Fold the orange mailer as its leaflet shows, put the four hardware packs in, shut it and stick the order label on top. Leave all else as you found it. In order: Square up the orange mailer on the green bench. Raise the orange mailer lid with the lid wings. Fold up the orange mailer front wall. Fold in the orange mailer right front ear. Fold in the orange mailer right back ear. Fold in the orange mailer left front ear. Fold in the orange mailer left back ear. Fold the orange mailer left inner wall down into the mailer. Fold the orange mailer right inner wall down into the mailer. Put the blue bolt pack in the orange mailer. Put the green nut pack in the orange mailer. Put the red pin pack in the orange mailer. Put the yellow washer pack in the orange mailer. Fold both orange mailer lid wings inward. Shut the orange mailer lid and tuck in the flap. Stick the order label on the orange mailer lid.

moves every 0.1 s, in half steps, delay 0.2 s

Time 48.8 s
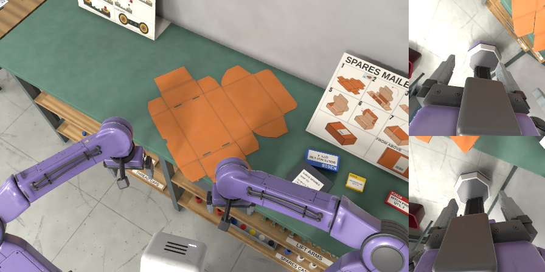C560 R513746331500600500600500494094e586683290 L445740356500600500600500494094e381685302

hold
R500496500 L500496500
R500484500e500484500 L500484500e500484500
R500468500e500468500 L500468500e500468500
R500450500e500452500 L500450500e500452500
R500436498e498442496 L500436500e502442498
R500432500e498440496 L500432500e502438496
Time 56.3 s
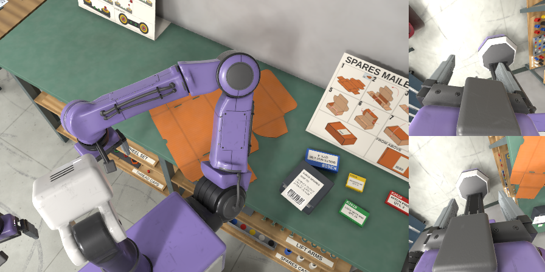C560 R435715354500600500575500566094e515653377 L367748313499600500593500536094e341705235

B538498426
B536498431
B531498439
B524499453
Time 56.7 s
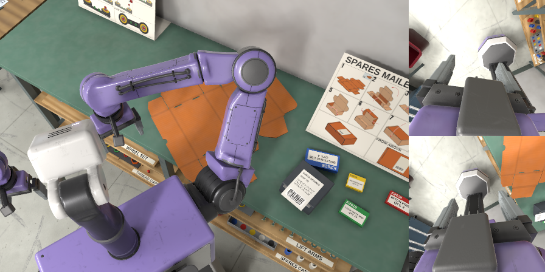C560 R442716373500600500586500550094e526653379 L368749346500600500598500517094e327705273

B515499471
L500498494 B506500487
B500500492
R498498494 L498498494 B499500486
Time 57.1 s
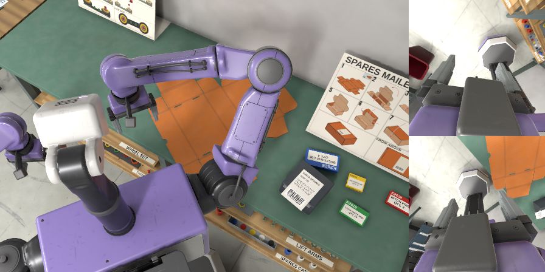C560 R450716385500600500593500538094e534653378 L373749368500600500600500504094e322705301

B500500474
B500500462
L502500504 B500500452
R504500500 B500500443
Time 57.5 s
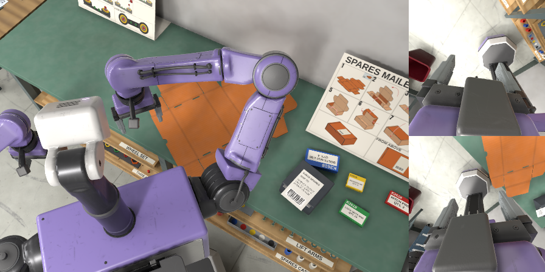C560 R454716384500600500594500534094e537653375 L376748370500600500600500499094e323705307

L504498498 B500500435
B500500428
B500500423
L502500502 B500500419
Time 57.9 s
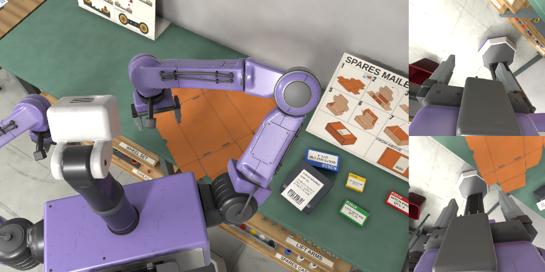C560 R468716384500600500598500519094e549653362 L388748382500600500599500484094e326705327

B500500416
R502498498 B501500414
B501500414
B500500415
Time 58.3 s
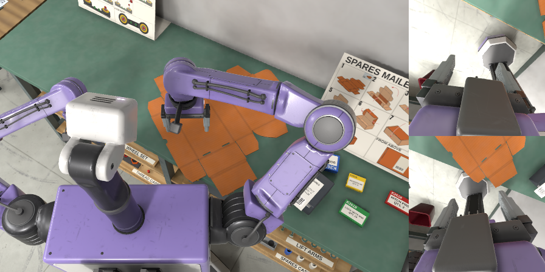C560 R488716379500600500600500496094e561653339 L410749396500600500593500462094e337705356

R500500500 B500500418
B500500423
B500500429
B500500436
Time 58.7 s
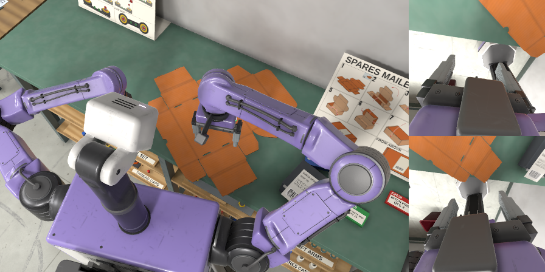C560 R507716370500600500596500473094e569653313 L436749404500600500581500441094e355705383

L498500500 B500500444
B500500452
R498500500 B500500462
B500500472
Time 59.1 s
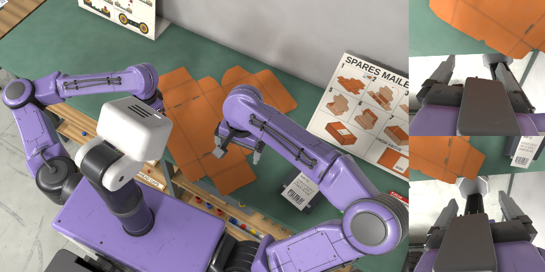C560 R520716359500600500590500455094e571653292 L456749406500600500569500427094e373705401

R498500502 L498500500 B500500484
L496500500
R498500502
hold
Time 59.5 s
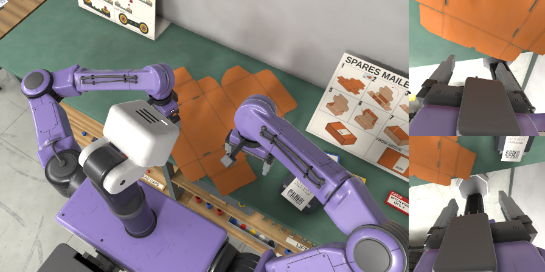C560 R525716353500600500586500448094e570653283 L465749406500600500562500422094e383705407

hold
hold
R486516522504502496500 L506506520502502498500
R471532544510504492496 L513510542504506494496
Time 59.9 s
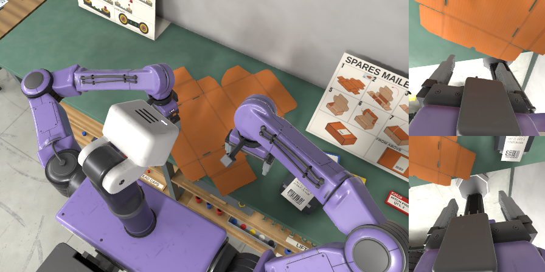C560 R525716354500600500585500448094e570653283 L465749406500600500562500422094e382705407

R453550571516506488500 L517518566504508492500
R441560589520508486496e447480593 L521522580506512490493
R433568601522510484500e432482609 L525524590506512488500
R428574609524510482497e416486619 L527526598508514486497
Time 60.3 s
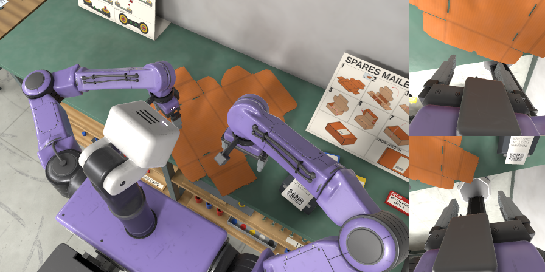C560 R522719359503600503584499446090e567651288 L467750410502600502560500420090e383706407

R422580615526510480500e396492623 L529528606508514486500
R416586621528510480497e380502624 L532530612510516484496
R414588625530510480500e364514622 L532530614510516484500
R418586623530510480500e366530612 L532530610510514484500
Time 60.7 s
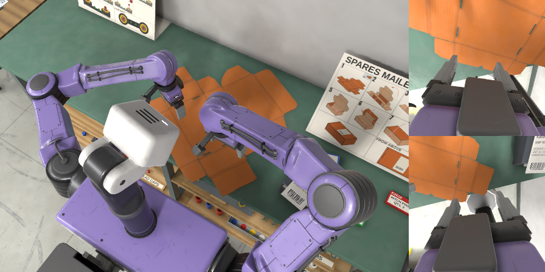C560 R512730375514598514581497441084e554648306 L471754425509600504555499416084e384709408

R437564591e417542589 L523522582508510490500
R463538551514504492500e483552562
Re539556543
R498502504e562562533 L504498504502502498500
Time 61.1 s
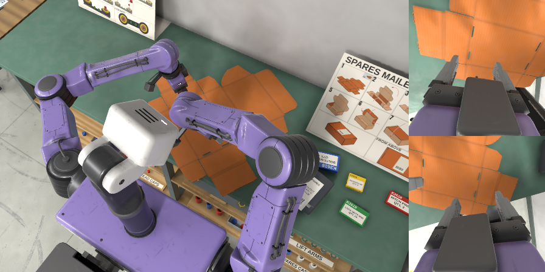C560 R500742392525594525577496437081e535652325 L475758440516598507548498413080e388713409

R498502506504500500497e560566533 L504498504502502498497
R479524536510504494500e509566548 L508508532502504494500
R455548571516506488500e449566563 L517518562504508492500
R453550571516506488500e443568563 L517520564504508492500
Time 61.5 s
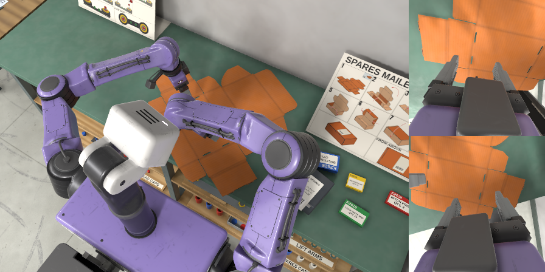C560 R497745396527592529577497436078e541661331 L477759444518598508547499411077e389714410

R465534548e477572548 L511514544
Re518576532
Re536578523
R502500500502500500497e540584519 L504498498502500500497
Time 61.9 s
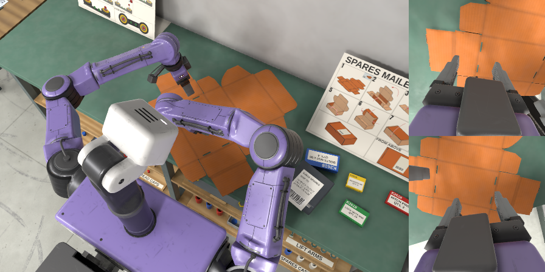C560 R491752405533588534575497434078e536672340 L479761453522597509543498410077e392716410

R488516522506504496500e504582526 L506506520502502496500
R465542558512506490496e447578537 L515520550504506492496
R449566585518508486500e405574539 L523534570506510490500
R445582593522508484500e383580538 L529548574506512488500
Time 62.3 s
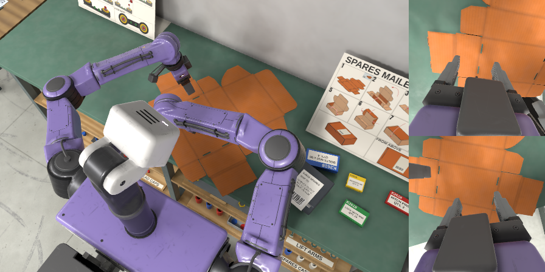C560 R491752406533588535575498434075e541684344 L479761453522597510543499410074e392716410

R461588579522508484500e402590525 L529558560506512490500
R487592556522508484500e438604513 L527562540506512490500e526520502
R504574532516506488500e470592504 L520550522506508492500e516532496
R508548514512502494497e492562500 L512532510e506524496
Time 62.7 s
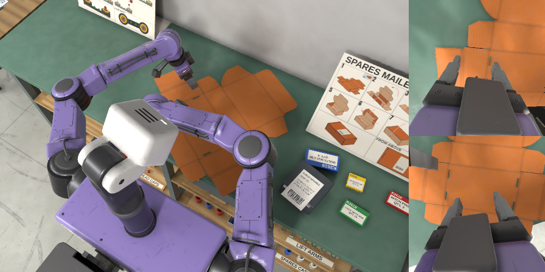C560 R484762418541582540571498430072e526697349 L483766463528596510538499408072e398720411

R504522506506500498500 L506516502
hold
hold
hold
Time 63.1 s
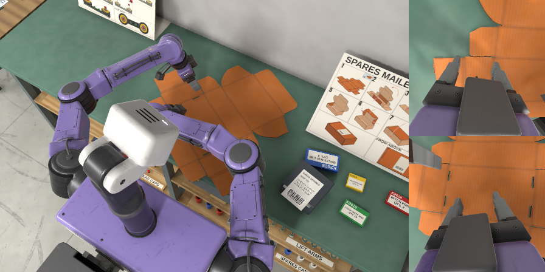C560 R484773423547576545569500428069e522709350 L486774466532594511534500406072e400723411

hold
hold
R500520498e500516498 L500520500
R500538498e496536498 L500536498
R500544498e494544498 L500544498
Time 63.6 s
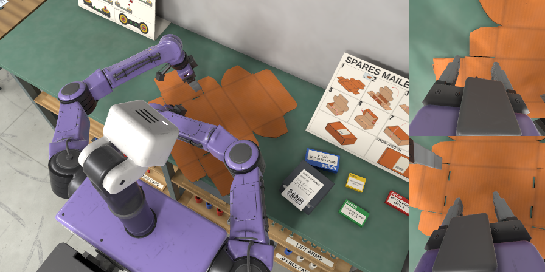C560 R483773423547576545569500428069e522709350 L486774466532594511534500406072e400724411

R500536498e496540498 L500536498
R500520500e498526498 L500520500
R500510498500498500500e500514500 L498510498
R496510490500492500500e514510498 L482510490500494500500
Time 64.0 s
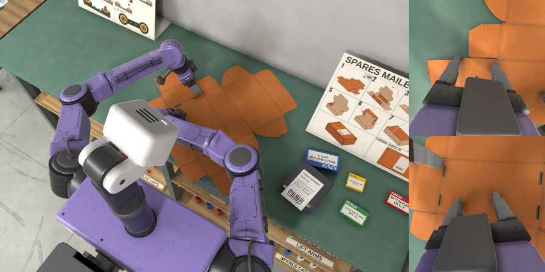C560 R483779423547576545569500428069e522714350 L486780466532594511534500406072e400725410

R490510482498484500500e526514496 L464510483500486500500
R486510472498476502500 L442510473500476502500
R482510466498470502500 L426510465498470502500
R479510462498466502500 L413510457498466502500
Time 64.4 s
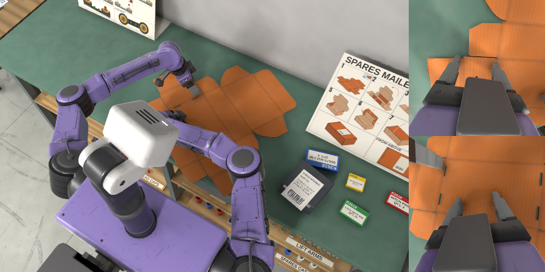C560 R483779422546575548572500431069e523716349 L484780465533594513538500407071e398725410

R477510458498464502500 L407510449498464502500e406482465
R479510458498462502500 L405510441498462502500
R479510456496462502500 L407510437498462502500
R481510458496462502500 L413510435496462504500
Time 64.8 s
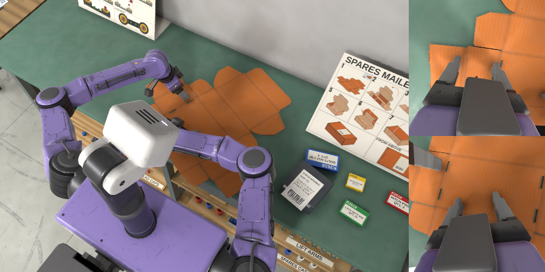C560 R480779416537574556584500445069e530715349 L471780459530593519554500416071e385723406

R481510460496464502500e544496489 L419510435496464504500
R483510464498468502500e538502489 L429510439496468504500
R488510468498472502500 L439510445496472502500
R492510478 L457510461
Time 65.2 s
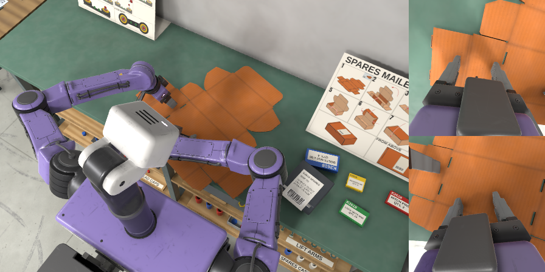C560 R477779410525575562593500463069e537713347 L458780449526593525570500428071e371718399

R496510486
L488510490496496502500
hold
hold
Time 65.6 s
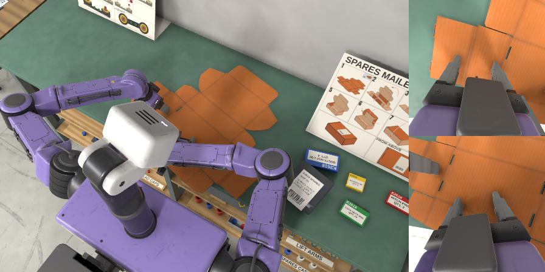C560 R475779407519574564596500472069e541713346 L453780444523593527576500435071e365714394

hold
L496514498
R500512498496498500500 L494516496498498502500
R500512494496492500500 L486518486498492502500
R500512490496486500500 L476518474498486502500
R500512486498478500500 L463518461498478502500
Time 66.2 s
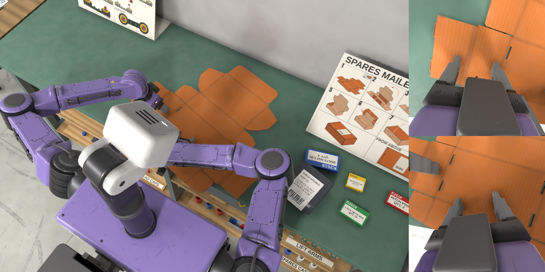C560 R475779407518575564596500473069e541713346 L452780443523594527577500436071e365714394

R500512484498472500500 L455518451496472502500
R500512482498468500500 L453518443496470502500
R502512482496468500500e540500483 L455518439494468502500
R502512484496470500500 L459518441494470502500
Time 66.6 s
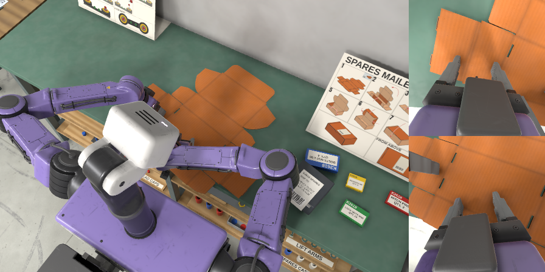C560 R475779405511574566599500484069e544712345 L448780438520593530583500445071e361712392

R502512486496474500500 L465518446494474502500
L475518462494482502500
L484518476
R502512500498496500500
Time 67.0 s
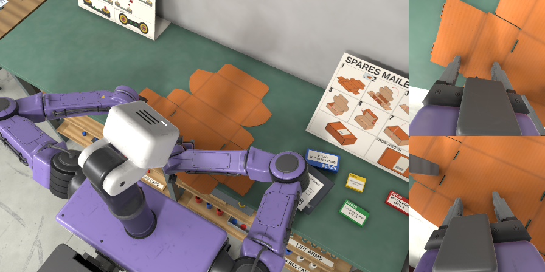C560 R475779402501575566600500499069e550712343 L442780430515593533591500458071e357708387

hold
hold
hold
L496506494
L496494494496502502500
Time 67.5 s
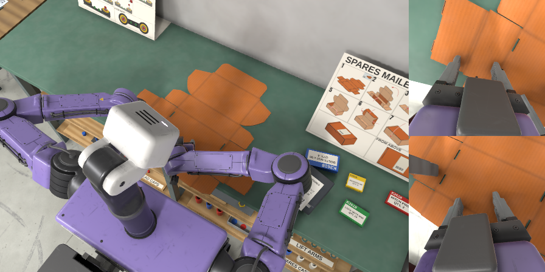C560 R474779402499575567600500502069e551711342 L441780429514593533592500461071e356708386

L498480498494516506500
L500468506494538508506
L502464524490572516500
L501470542488604522510
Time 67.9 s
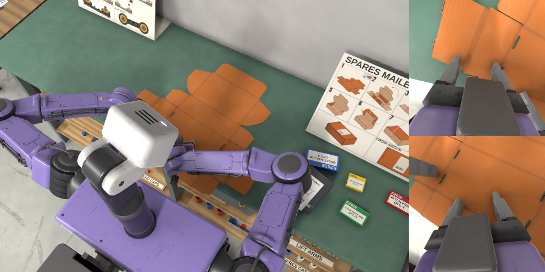C560 R474779402499575566600500502069e551711342 L441779428514594531590501457072e356707385

L499482560486630526500
L499490570484646528508e547534547
L499496574482654530500
L497502574482656530500
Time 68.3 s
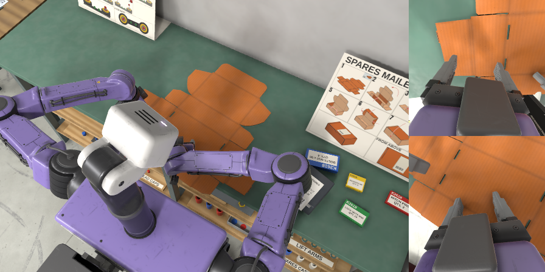C560 R474779402499575566600500502069e551711342 L441774434516597517555506417094e357707387

L499506572482652530500
L499512564484642526500
L499524548490608520500
L498534530494568514500e542528523
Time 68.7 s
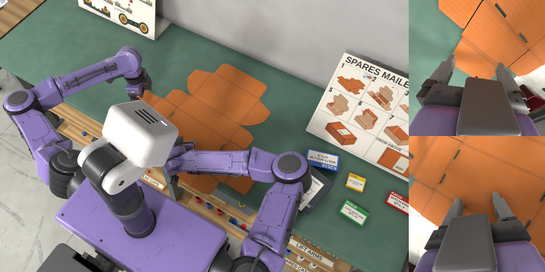C560 R474779402499575566600500502069e551711342 L440774446505600498475499403094e368714397

L498540512498534508500
L496538502
L494528496
L492516492
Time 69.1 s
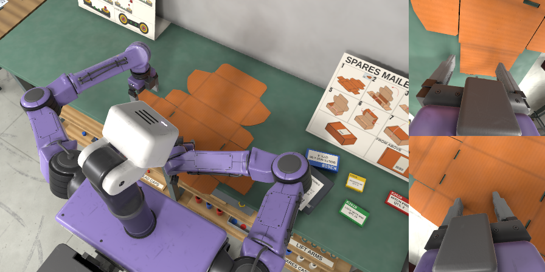C560 R474779402499575566600500502069e551711342 L440778450496600493441492420094e376719403

L484508482500494500500
R504512504 L474506474500488500500
R506512506 L466504464500480500500
L461504459498476500500
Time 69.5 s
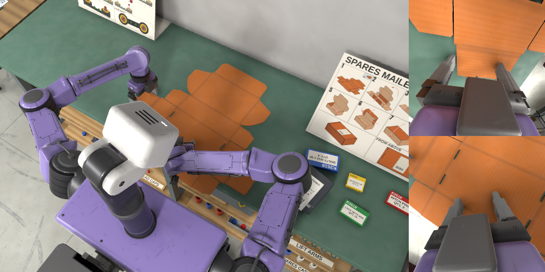C560 R474779402499575566600500502069e551711342 L439781449496600494439492421094e375719402

R508512510 L459504453498474502500
R508512510 L459504451496472502500
R508512510 L461504449496472502500
R508512510 L465504448496474500500
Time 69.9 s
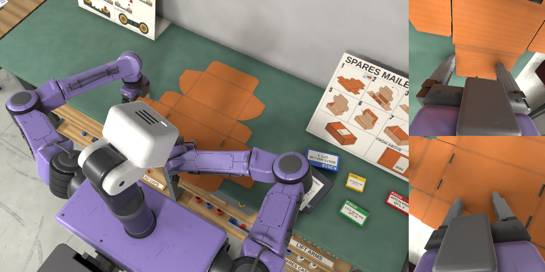C560 R475779402498575566600500502069e552711342 L434781444497600495449494414094e368716398

R506512510 L469504452498476500500
R506512510 L473504456498480500500
L482504470496486500500
hold
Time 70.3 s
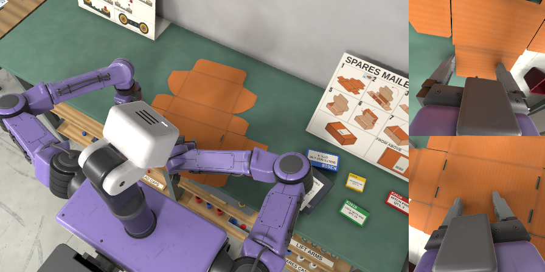C560 R476779403498575566600500503069e552711342 L428781436498600494462493408094e362712392

hold
hold
hold
L500496502498500502500
L502484506
